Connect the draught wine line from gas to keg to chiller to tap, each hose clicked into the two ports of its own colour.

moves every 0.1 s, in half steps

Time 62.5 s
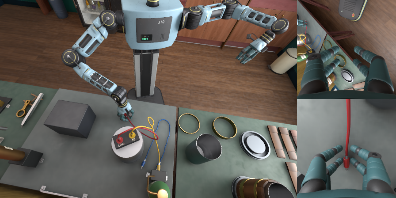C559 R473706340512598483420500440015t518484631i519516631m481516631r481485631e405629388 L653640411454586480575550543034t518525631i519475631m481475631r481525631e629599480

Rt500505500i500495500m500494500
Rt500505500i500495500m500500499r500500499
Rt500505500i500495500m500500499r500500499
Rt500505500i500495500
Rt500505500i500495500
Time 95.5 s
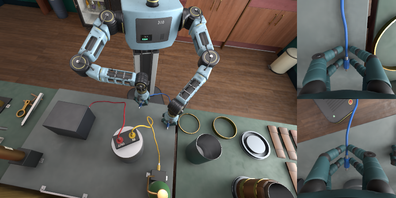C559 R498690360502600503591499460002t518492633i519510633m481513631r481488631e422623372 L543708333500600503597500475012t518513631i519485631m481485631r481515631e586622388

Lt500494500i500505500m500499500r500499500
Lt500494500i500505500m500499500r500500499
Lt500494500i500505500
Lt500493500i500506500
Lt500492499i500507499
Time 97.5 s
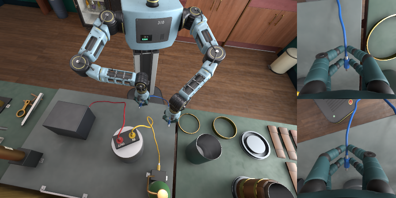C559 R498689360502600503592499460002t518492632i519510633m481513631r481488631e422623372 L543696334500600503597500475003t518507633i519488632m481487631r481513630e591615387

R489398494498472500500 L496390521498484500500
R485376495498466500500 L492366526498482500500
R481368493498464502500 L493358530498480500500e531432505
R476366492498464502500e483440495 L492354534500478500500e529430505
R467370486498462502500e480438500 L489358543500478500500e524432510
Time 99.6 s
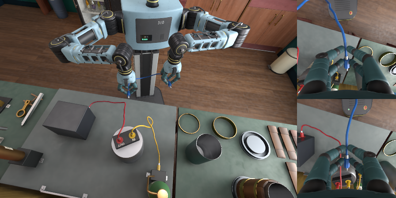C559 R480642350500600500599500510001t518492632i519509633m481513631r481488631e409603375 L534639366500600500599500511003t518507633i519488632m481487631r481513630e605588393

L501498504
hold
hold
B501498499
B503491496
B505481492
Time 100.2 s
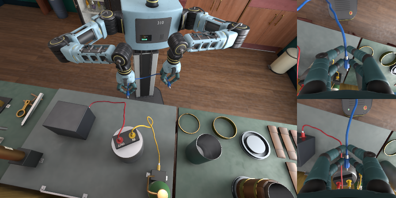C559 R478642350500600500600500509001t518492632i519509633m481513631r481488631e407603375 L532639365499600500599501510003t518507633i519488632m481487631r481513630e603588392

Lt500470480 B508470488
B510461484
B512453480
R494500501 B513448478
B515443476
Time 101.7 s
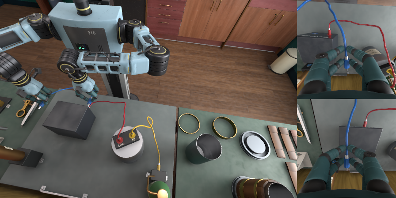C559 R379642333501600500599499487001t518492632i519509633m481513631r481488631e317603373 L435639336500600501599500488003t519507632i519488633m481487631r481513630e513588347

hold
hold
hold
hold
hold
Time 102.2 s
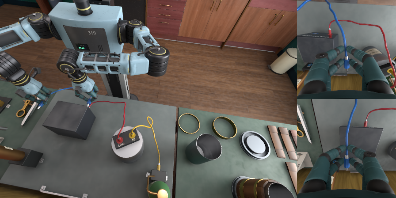C559 R379642333500600500599500487001t518492632i519509633m481513631r481488631e316603373 L435639336500600500599500488002t519507632i519488633m481487631r481513630e511588346

hold
hold
hold
hold
hold
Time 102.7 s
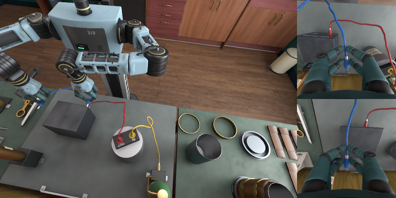C559 R379642333500600500599500487001t518492632i519509633m481513631r481488630e316603373 L435639336500600500599500488002t519507632i519488633m481487631r481513630e511588346

hold
R472502513501500492500 L476496523501502504500
R444512526499500486500 L451498545501504508500
R415536538500500480500 L427516568502506510500
R400564544500500478500 L411538581500506510500
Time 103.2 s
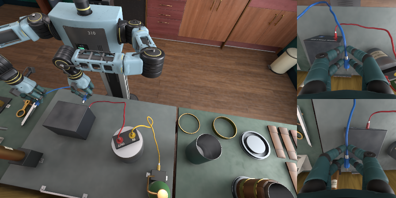C559 R370646336508600500599492487001t518492632i519509633m481513631r481488630e309604383 L427640342496600501599504486002t519507632i519488633m481487631r481513630e507589344

R396586543500500478500 L405558584500504512500
R399598536500500478500 L405568584502506512500
R406606519500500478500 L411576583502506514500e418532486
R416612499500500478500 L413582581502506514500
R435614469500500478500 L418592576502506514500
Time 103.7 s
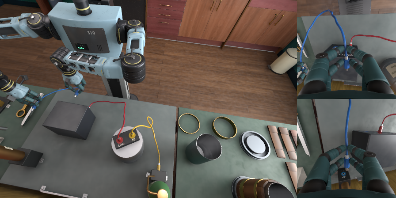C559 R351666340525597501596475487001t518492632i519509633m481513631r481488630e301604406 L408655359489599502598511482002t519507632i519488633m481487631r481513630e490594341

R453614441500500480500 L421600569502506514500
R477606415500500480500 L429610559502506514500
R496598397498500478500e530550409 L437620548502506514500
R512590386498500478500e544558397 L451630535502506514500
R517582379498500478500 L461634521502506514500
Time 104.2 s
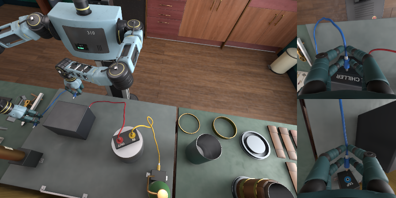C559 R347687322541591501591460488001t518492632i519509633m481513631r481488630e305612395 L394678369481598505596519479002t519507632i519488633m481487631r481513630e476607342

R516572373498500478500 L469630497502506512500
R514560376498500480500 L474616478502506512500
R512538410498502486500 L482582477
R513518449499502492500 L493546483499502506500
L499518494
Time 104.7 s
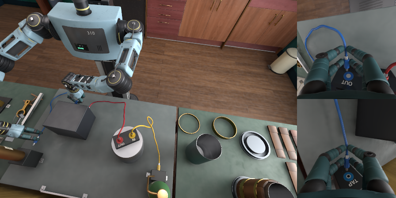C559 R349697303551586501586450487001t518492632i519509633m481513631r481488630e319623376 L389696366476597507594525476002t519507632i519488633m481487631r481513630e473619345

hold
R504496499498500500500
hold
hold
hold
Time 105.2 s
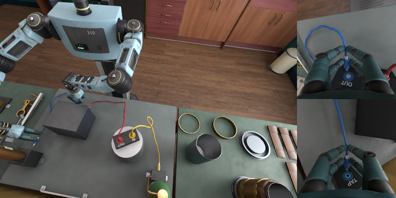C559 R349697303551586501586450488000t518492632i519509633m481513631r481488630e320624375 L389697366475597506594526476002t519507632i519488633m481487631r481513630e473619345

hold
R503498504
R505498503 L504500501
hold
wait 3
L500496488500498500500e500492498
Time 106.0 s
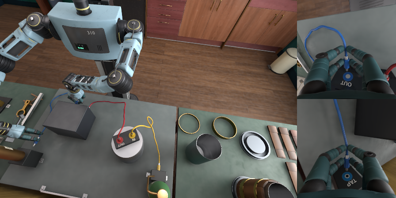C559 R349697303551586501586450488000t518493632i519509633m481513631r481488630e320624375 L390697366475597506594526476002t519506632i519488633m481487631r481513630e474619345

L500496476
L499496472500498502500
L499496474
L500498476
L498498478
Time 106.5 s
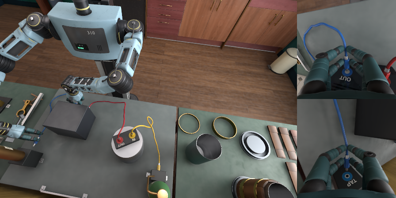C559 R349697303551586501586450488000t518493632i519509633m481513631r481488630e320623375 L389696361474596506594526477002t519506632i519488633m481487631r481513630e474618344

hold
L501498494
hold
hold
L500500490
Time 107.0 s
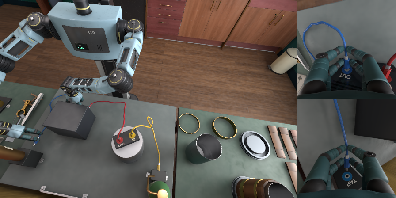C559 R349697303551586501586450488000t518493632i519509633m481513631r481488630e320624375 L389696359474596506594526477002t519506632i519488633m481487631r481513630e474618344

L499500484
L498500480
L496500480
L496498478
L498500476
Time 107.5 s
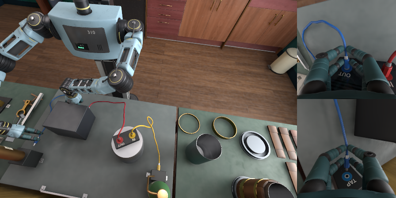C559 R349697303551586500586450488000t518493632i519509633m481513631r481488630e320624375 L388696357474596507594526477002t519506632i519488633m481487631r481513630e474618344

L498500480
hold
L504498501
L506498513
L507500515
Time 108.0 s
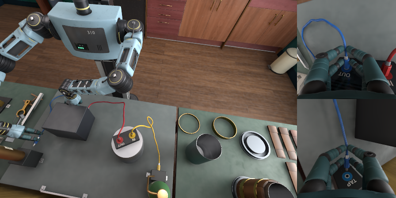C559 R349697303551586501586450488000t518493632i519509633m481513631r481488630e320624375 L388696355474596506594526477002t519506632i519488633m481487631r481513630e474618344

hold
hold
hold
hold
L503498506
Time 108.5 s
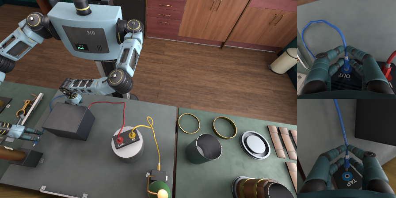C559 R349697303551586501586450488000t518493632i519509633m481513631r481488630e319623375 L388696356474596506594526477002t519506632i519488633m481487631r481513630e474618344

hold
R502496498
R500494488500498500500
R498492480
R500494478
R500496478
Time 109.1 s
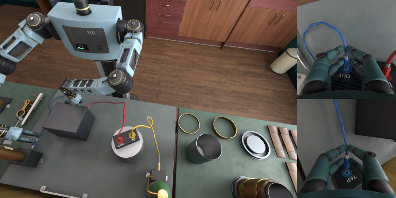C559 R349696299551586501585449488000t518493632i519509633m481513631r481488630e322624372 L388696356474596506594526477002t519506632i519488633m481487631r481513630e474618344

R500496480
R499496482
hold
hold
hold
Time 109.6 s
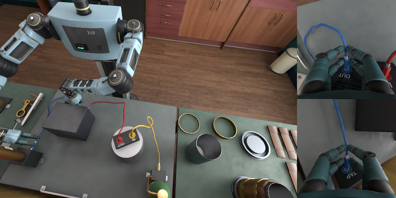C559 R348696297551586501586450488000t518493632i519509633m481513631r481488630e326624369 L388696356474596506594526477002t519506632i519488633m481487631r481513630e474618344

hold
R501498492
R499498486
R501498482
R501498482
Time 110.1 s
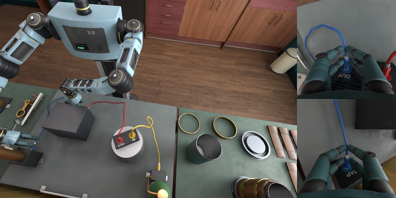C559 R348696295551586502586449488000t518493632i519509633m481514631r481488630e329624366 L388696356474596506594526477002t519506632i519488633m481487631r481513630e474618344

R498496480
R498496478
hold
hold
R500496498
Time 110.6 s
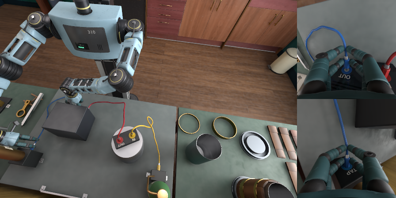C559 R348696294551586502586450488000t518493632i519509633m481514631r481488630e334624363 L388696357474596506594526477002t519506632i519488633m481487631r481513630e474618344

R501498506
R503496508
R503496508
hold
hold
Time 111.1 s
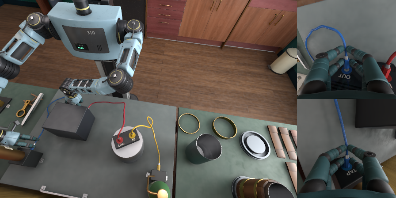C559 R348696294551586501586450488000t518493632i519509633m481513631r481488630e329624366 L388696357474596506594526477002t519506632i519488633m481487631r481513630e474618344

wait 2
Rt500525484i500463473m500466478r500533478
Rt500509493i500481488m500482491r500517491
Rt500489498i500506497m500503499r500496499
Rt500483500i500516499m500511501r500488501
Rt500481501i500519500m500513501r500487501
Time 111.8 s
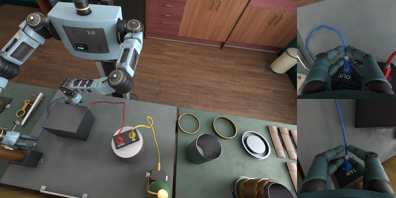C559 R348696294551586501586450488011t518485630i519512630m481516630r481484630e329624366 L388696357474596506594526477002t519506632i519488633m481487631r481513630e474618344

Rt500488501i500514501m500511501r500488501
Rt500496500i500506500m500505500r500495500
Ri500501500m500501500r500499500
R494480511t500501500
R478448526e452474529
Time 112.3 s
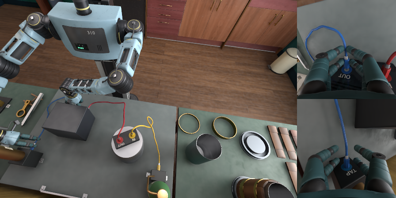C559 R348696294551586501586450488035t518474631i519526631m481526631r481474631e328624367 L388696357474596506594526477002t519506632i519488633m481487631r481513630e474618344

R484424533498500490500e440468541
R512418532498498476500
R550434519498498464500
R584464503498498458500
R604490491498498454500
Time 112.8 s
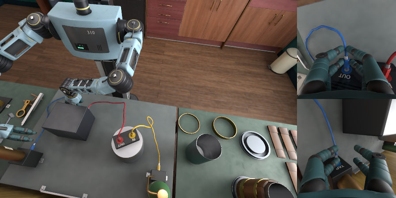C559 R352683299563577500577437490035t518475631i519525631m481525631r481475631e320621373 L388696357474596506594526477002t519506632i519488633m481487631r481513630e475618344

R612510488498498454500
R613520494498498454500
R614526502498498454500
R595524511497498462500e539542491
R562516517498500476500
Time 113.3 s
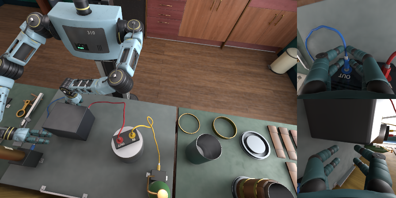C559 R374686297584554501554416492035t518475631i519525631m481525631r481475631e329631370 L388696357474596506594526477002t519506632i519488633m481487631r481513630e474618344

R531506517500500488500
hold
hold
hold
hold
R501498504 L499500494498494500500
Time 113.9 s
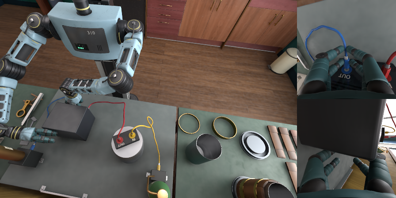C559 R378687299587549501549413492035t518475631i519525631m481525631r481475631e329632371 L388696357474596506594526477002t519506632i519488633m481487631r481513630e474618344

L496500487498492500500
L495500481498492500500
L496500476
L496500478
R503500506 L497500474
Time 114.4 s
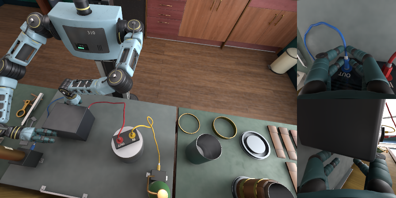C559 R378687299587549500549413492035t518475631i519525631m481525631r481475631e329632371 L387696355474596505594526481002t519506632i519488633m481487631r481513630e474619345

Rt501501500
R503500508
L502498500e498494498
R504500509i500499500 L504498511e498492498
R504500509 L504500513
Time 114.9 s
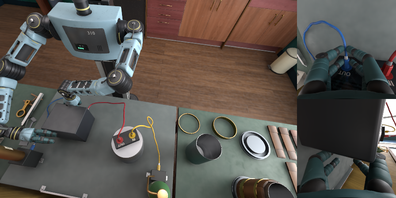C559 R378687298587549500549413492035t518475631i519525631m481525631r481475631e329632370 L387696353474596505595526481002t519506632i519488633m481487631r481513630e473618344

L504500513
R504498509t501500500
hold
hold
hold
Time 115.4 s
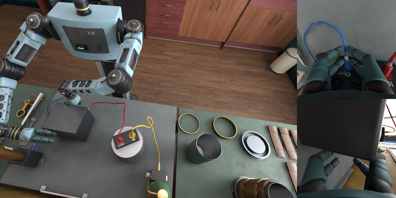C559 R378687299587549501549413492034t519475631i519525631m481525631r481475631e329632371 L387696354474596504595526481002t519506632i519488633m481487631r481513630e473618344

hold
hold
hold
R469488495 Lt500472482i500541471m500536476r500465477
R432476486 L503494508t500485490i500528483m500524487r500477487
R400468487498502502500 L511466518t500506497i500503495m500502497r500498498
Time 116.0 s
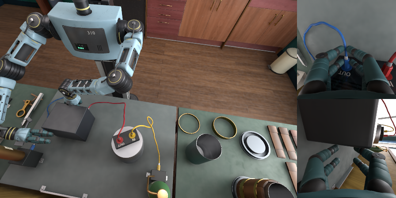C559 R372685297587549501549413492034t519475631i519525631m481525631r481475631e330631370 L387696354474596504595526481003t519507632i519488632m481487631r481513630e473618344

R390466499499502506500 L522434531t500518499i500488498m500489500r500511501
R389462518497506515500t499500500 L529406539t500519500i500485499m500486501r500513501
R395456537496508521500 L531392537t500515501m500486502
R406450555495510527500e401452585 L525386528t500505500i500493501m500493501r500507501
R419444571495512529500e397440604 L518386523
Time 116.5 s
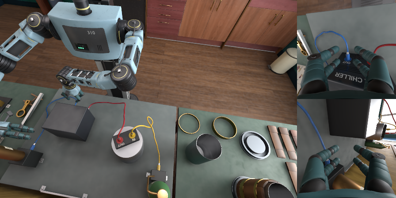C559 R350677302580560495559420492034t518475631i519525631m481525631r481475631e319625376 L392677360474596504594527481034t519526631i519475631m481475631r481525631e479609342

R436438585495512529500 L515388526
R451436590497512527500 L514398532e509444494
R472452570497508519500 L513428526e504460497
R487472543 L509460517
L505484507
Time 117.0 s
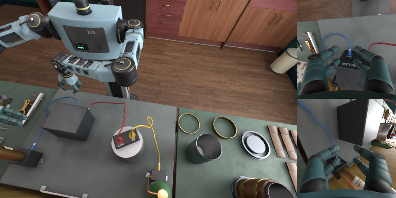C559 R342668315570571488570429489034t518475631i519525631m481525631r481475631e305613396 L394662364474596504595526481034t519525631i519475631m481475631r481525631e482600341

hold
hold
hold
hold
hold
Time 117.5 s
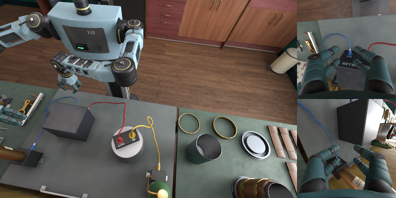C559 R341668315570570489570429489034t518475631i519525631m481525631r481475631e305613397 L394661364474596504595526481034t519525631i519475631m481475631r481525631e481600341

hold
hold
hold
hold
hold
hold
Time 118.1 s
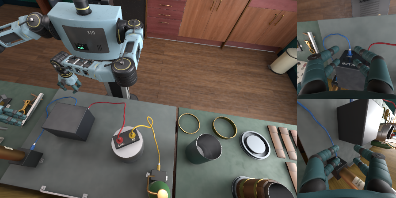C559 R341668315570570489570429489034t518475631i519525631m481525631r481475631e305613397 L394661364474596504595526481034t519525631i519475631m481475631r481525631e481600341

hold
hold
hold
hold
hold
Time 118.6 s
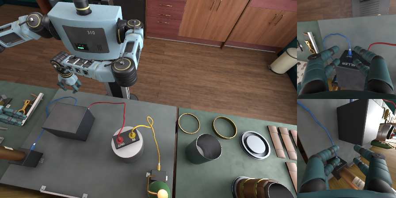C559 R341668315570570489570429489034t518475631i519525631m481525631r481475631e305613397 L394661364474596504595526481034t519525631i519475631m481475631r481525631e481600341

done
